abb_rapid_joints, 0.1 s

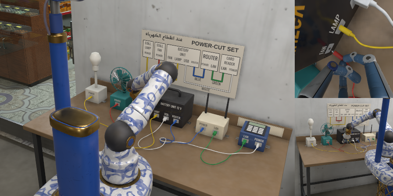R joints 8 58 53 98 93 -48 82, 600 233 37, 43 2 -90, -90 -7 -43, 14, tips 0 28 100, 9 1 135, -8 1 135. Torso joints 534. Base. Camera -720 -562 894, 78 46 -43, 52 -85 4
MoveAbsJ [8.5,58.0,53.1,97.7,92.8,-47.9,82.5], vmax, fine, tool0;
g_MoveTo 14.3;
Set_thumb [0.0,28.3,100.0];
Set_index [8.6,1.3,134.8];
Set_middle [-8.2,1.4,134.5];
Set_torso [533.6];
Set_base [0.0,0.0,0.0];

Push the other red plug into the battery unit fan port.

MoveAbsJ [8.7,58.7,54.0,95.3,95.9,-49.2,79.1], vmax, fine, tool0;
g_MoveTo 0.1;
Set_thumb [0.0,28.2,100.1];
Set_index [-2.3,0.0,128.4];
Set_middle [2.3,0.1,128.3];
Set_base [0.1,0.0,0.0];
